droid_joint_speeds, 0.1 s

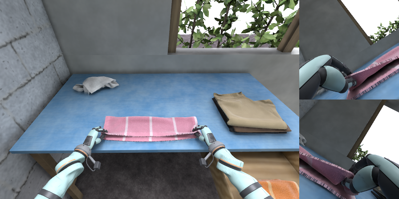R joints 16 30 -18 90 -19 -7 67, 588 -216 827, 68 35 -64, 68 1 73, 0, tips 15 35 103, 18 42 104, 3 39 106. L joints 13 25 -14 93 10 -8 33, 575 212 826, 69 -34 -64, -68 -1 -73, 0, tips 13 -37 103, 18 -47 106, 2 -43 104. Torso joints 241. Base. Head 0 32. Camera 150 0 1377, 78 0 -63, 0 -100 0

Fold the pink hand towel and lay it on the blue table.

[-0.05, 0.00, 0.01, 0.05, -0.01, 0.00, -0.01, 1.00, 0.000, 0.000, 0.000, 0.000, 0.000, 0.000, 0.000, 0.000, 0.000, -0.05, -0.01, 0.01, 0.05, -0.01, 0.00, -0.01, 1.00, 0.000, 0.000, 0.000, 0.000, 0.000, 0.000, 0.000, 0.000, 0.000, 0.000, 0.000, 0.000, 0.00, 0.00, 0.00]
